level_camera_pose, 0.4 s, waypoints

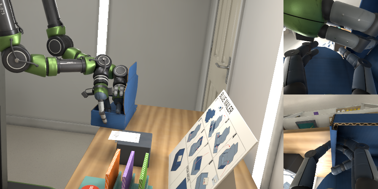R -109 467 1221, 21 97 -16, 11 14 98, 5, tips 0 -1 145, 12 22 145, -12 20 146. L -60 396 1230, 2 1 -100, 5 100 1, 52, tips 0 30 144, 12 -40 146, -12 -40 147. Base. Camera 503, 3 27 96, 100 -9 0
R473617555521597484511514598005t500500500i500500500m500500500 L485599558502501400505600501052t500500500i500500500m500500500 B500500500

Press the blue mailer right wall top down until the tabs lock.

R473617555521597486511512599000t500511495i500491497m500491498 L485601557502501400504600501086t500534499
